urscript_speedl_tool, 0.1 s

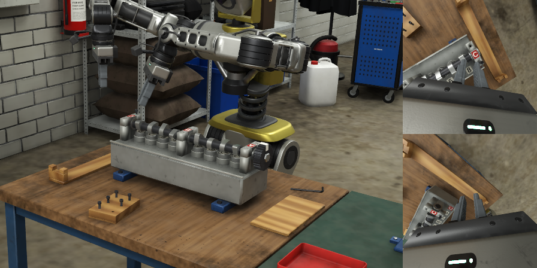R -287 503 1997, 0 100 0, -30 0 96, 18. L -152 518 1862, -39 92 -4, -23 -6 97, 18. Base. Camera 738, 1 31 95, 100 -4 0

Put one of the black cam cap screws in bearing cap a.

speedl(in_tool([-0.050, -0.141, 0.021, -0.04, 0.03, -1.51]), a=5) # right
rq_move(212) # right
speedl(in_tool([0.088, -0.209, 0.015, 0.14, -0.33, -0.96]), a=5) # left
rq_move(214) # left
set_base([0.000, 0.000, 0.00])
